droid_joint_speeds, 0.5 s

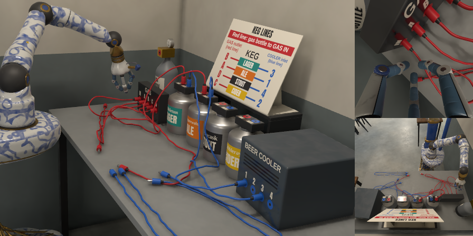R joints -62 50 -57 90 -123 -49 -24, 597 248 878, 30 13 -95, -93 -18 -32, 23, tips 0 -19 146, 17 9 147, -17 10 147. Torso joints 465. Base. Camera -202 -1684 1478, 46 82 -33, 88 -47 6

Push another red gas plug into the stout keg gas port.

[-0.11, 0.05, -0.19, 0.08, 0.28, -0.22, 1.61, 0.84, 0.000, 0.000, 0.000, 0.000, 0.000, 0.000, 0.000, 0.000, 0.000, 0.000, 0.000, 0.000, 0.000]
